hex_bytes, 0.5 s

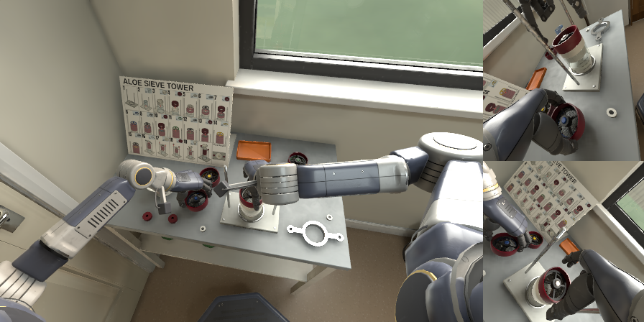R 31 529 315, -1 100 0, -17 0 99, 92, tips 15 -7 124, 24 100 125, 6 100 125, -10 41 66, -21 39 60. L -151 636 342, 0 100 0, -86 0 -51, 70, tips 15 -4 125, 24 -89 125, 6 -90 126, -10 -43 56, -22 -42 51. Base. Head -5 52. Camera 683, 0 79 62, 100 0 0

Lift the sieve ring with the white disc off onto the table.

7F680C8E48008008000A18008008008008008008008008008008008008008008008007FD8BF7FE80381D6D1800800800800800800800800800800800800800800800800800800800800
